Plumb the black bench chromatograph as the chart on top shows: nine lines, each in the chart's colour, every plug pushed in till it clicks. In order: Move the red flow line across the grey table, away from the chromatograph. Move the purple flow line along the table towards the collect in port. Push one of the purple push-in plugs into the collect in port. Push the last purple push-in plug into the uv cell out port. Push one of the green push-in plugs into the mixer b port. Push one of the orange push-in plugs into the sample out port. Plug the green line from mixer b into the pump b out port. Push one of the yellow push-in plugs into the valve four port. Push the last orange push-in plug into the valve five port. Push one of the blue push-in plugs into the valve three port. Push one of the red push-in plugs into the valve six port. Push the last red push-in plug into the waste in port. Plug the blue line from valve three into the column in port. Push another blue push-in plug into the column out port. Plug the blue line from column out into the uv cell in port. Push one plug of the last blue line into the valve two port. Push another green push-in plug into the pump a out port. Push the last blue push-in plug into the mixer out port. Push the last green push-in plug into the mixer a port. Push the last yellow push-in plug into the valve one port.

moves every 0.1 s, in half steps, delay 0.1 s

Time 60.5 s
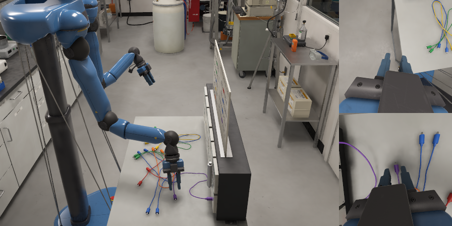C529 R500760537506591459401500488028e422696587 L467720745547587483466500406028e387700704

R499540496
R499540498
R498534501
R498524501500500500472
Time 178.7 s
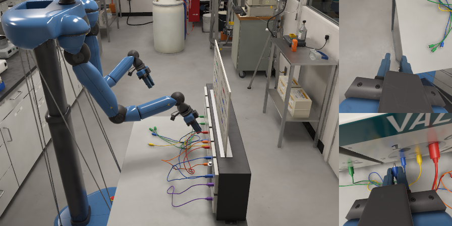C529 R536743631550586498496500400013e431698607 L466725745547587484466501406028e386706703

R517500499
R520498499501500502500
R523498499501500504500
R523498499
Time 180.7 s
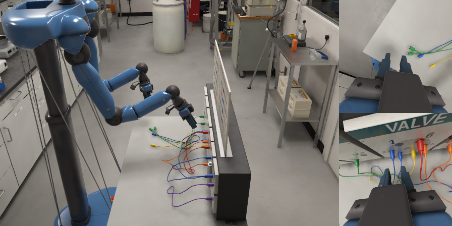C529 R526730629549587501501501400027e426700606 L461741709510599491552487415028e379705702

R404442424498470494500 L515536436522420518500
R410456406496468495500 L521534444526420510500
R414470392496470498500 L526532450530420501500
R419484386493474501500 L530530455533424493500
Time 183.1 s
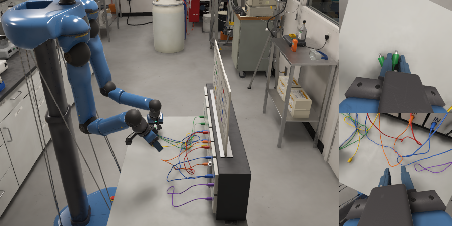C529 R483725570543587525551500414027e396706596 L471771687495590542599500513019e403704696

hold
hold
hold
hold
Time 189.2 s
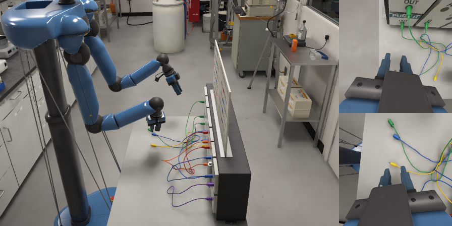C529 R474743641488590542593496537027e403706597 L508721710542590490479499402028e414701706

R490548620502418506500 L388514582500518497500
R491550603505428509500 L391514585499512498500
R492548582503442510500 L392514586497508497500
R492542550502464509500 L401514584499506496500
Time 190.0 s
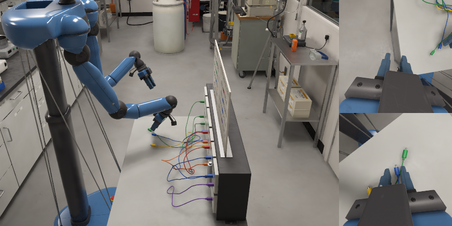C529 R470760670454586523546501589027e430697616 L467725743547587482467499406028e386706703

hold
hold
hold
hold
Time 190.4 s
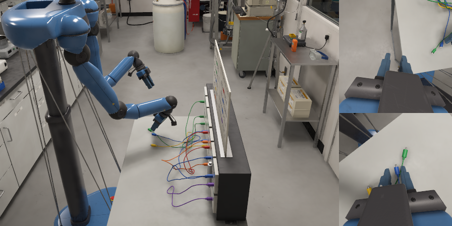C529 R471760670455586523546501589027e429697616 L466726744547587483466499406028e386706703

L500500500
R500506500500498500494
R500520500500498497500
R498530501
R498538501500498500500
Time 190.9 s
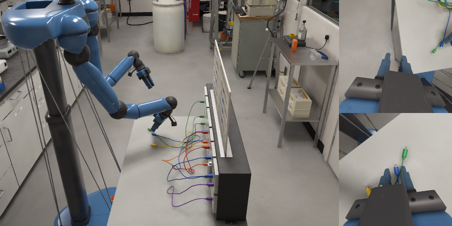C529 R471762670455587523545500589027e430697616 L466726745547587483467499406028e386706703

R501534502
R500526500
R500516500
hold
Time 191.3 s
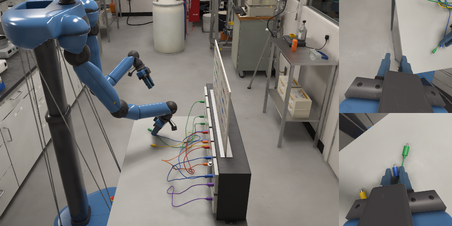C529 R470769671455586522544500590021e431696617 L466726745547587483467499406028e386706703

hold
R499500498500500500478
hold
hold
hold
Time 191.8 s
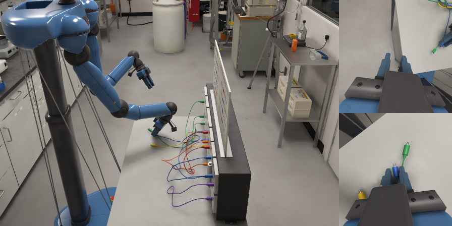C529 R470770670455586522544500590021e432696617 L466726745547587483467499406028e386706703

hold
hold
R500496500502500499500
R500486500503500495500
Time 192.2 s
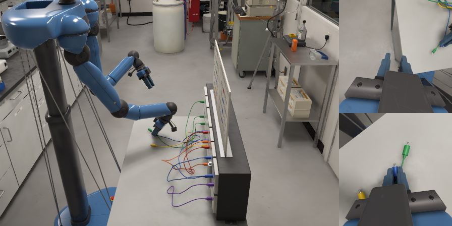C529 R470770670455586522544500590013e432696617 L466726745547587483467499406028e386706703

R500470500507500489500
R498446501503500485500
R498430501498498481500
R496440501494498484500
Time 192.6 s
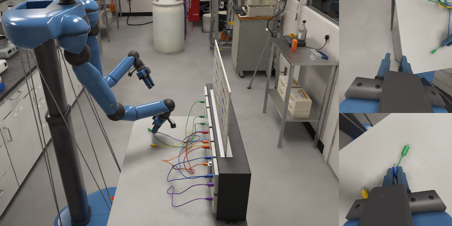C529 R471763670462589525544494589013e426699614 L466726745547587483467499406028e386706703

R496460501492498491500
R498482501
R501494502
R500500500500500500500
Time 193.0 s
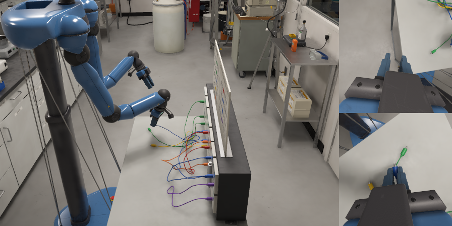C529 R470754671469593521543494590013e422700613 L466726745547587483467499406028e386706703

R500500500
R500498500499502498500
R504490499496508498500
R512486498493520498500
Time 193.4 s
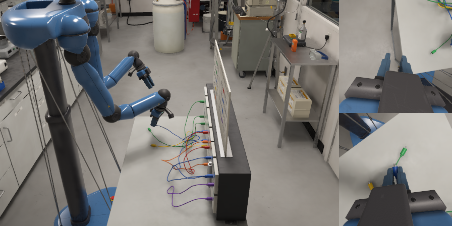C529 R470754671470593521543494590013e422700613 L466726745547587483467499406028e386706703

R526484494487542497500
R539484491482562494500
R545488489480574491500
R549488488482580491500
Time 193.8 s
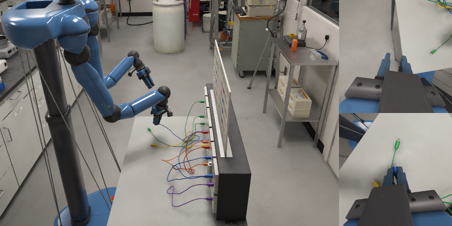C529 R476750670479596519569500573013e422700613 L466726745547587483467499406028e386706703

R548488486487580490500
R551488486488582489500
R550488485493582488500
R551484484496582485500
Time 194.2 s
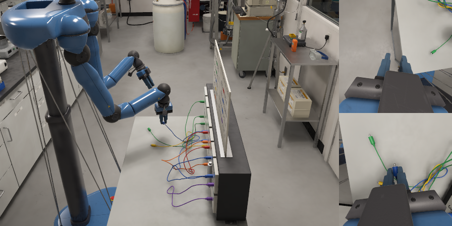C529 R488747666500599515599499511013e423700613 L466726745547587483467499406028e386706703

R553484482499582486500
R553482482503584485500
R553480482507582484500
R554480481512580483500
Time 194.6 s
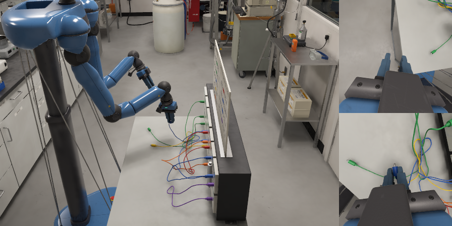C529 R499744663517598510589489456013e423700613 L466726745547587483467499406028e386706703

R557478479515580480500
R559476477516580479500
R565476478521578478500
R572480480525574477500
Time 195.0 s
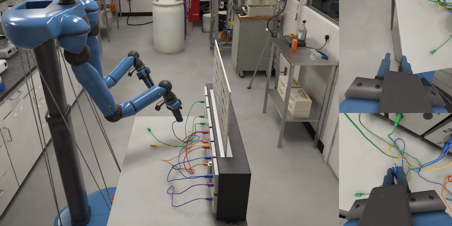C529 R511740658535593504545487412013e424700614 L466726745547587483467499406028e386706703

R584492483522560479500
R593506483516542484500
R575514490509522492500
R547514495503508497500
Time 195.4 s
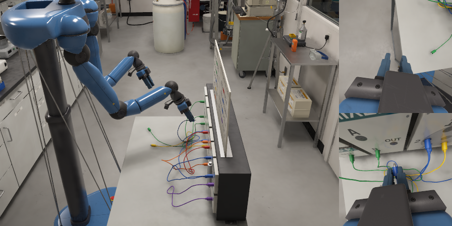C529 R530738654550587499499499400013e432696616 L466726745547587483467499406028e386706703

R522508498
hold
hold
hold
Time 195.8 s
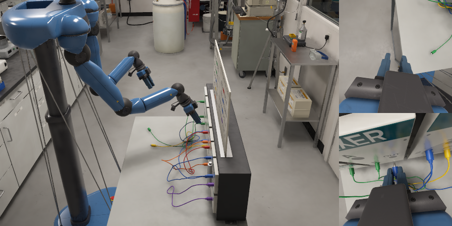C529 R537740654551586498495500400013e436694617 L466726745547587483467499406028e386706703

hold
hold
R508504501
R516506500499498498500
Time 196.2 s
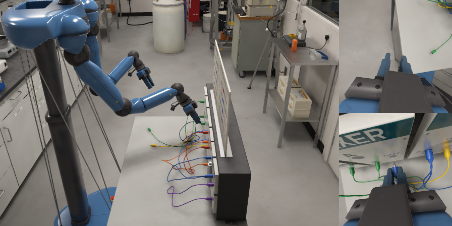C529 R536740654551586498496500400013e436694617 L466726745547587483467499406028e386706703

R517502499
R517498499
R520498499
R522498498500500503500
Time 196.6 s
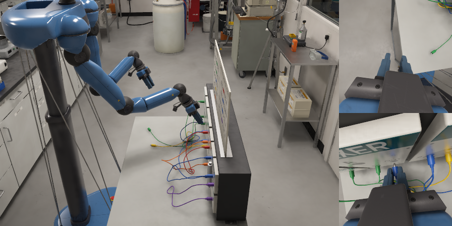C529 R540741654551586498497500400013e439692618 L466726745547587483467499406028e386706703

R524498498501500504500
R530498499
R527498498
R520500499500500497500 L506502501500500500500
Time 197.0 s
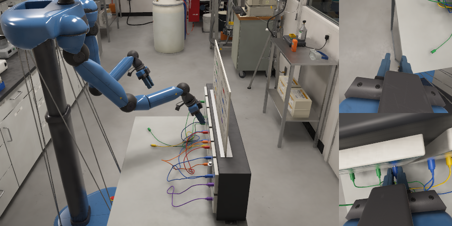C529 R543740654548588498497500400013e444689619 L465726745547587483467499406028e386706703

hold
hold
R512500498 L504506489495492504500
R504500499499500496515 L502512475490484510500
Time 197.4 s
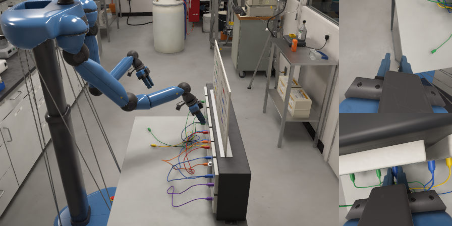C529 R543740654547588498497500400013e445688620 L465726745547586483467500406028e386706703

R503500500 L497518453482470520500
R502498499 L491524432475456526500
R490488500502500496500 L484528417473446533500
R470476499 L480532410475438539500
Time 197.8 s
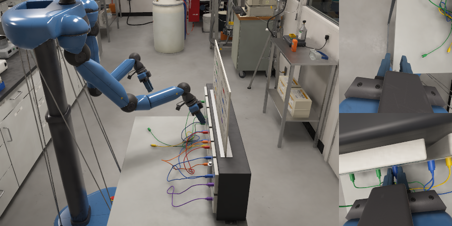C529 R543740654548588498496499400017e444689619 L465730735539590481490484402028e382706700

R436462491500496500500 L480534410479432541500
R408452477500490500500 L477536413483430540500
R399462446500482503500 L480534418492428538500
R400478416499474508500 L483534423499428537500
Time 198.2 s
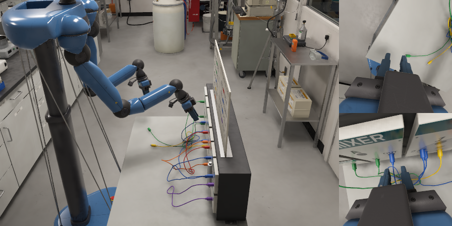C529 R530732651549587500500500400028e432696615 L460738715520596482545474414028e377705700

R408492397498468510500 L491534430504426533500
R417500390498468510500 L496534436510424528500
R423502385499470508500 L501534442518422522500
R425500383501472507500 L506534448522422518500
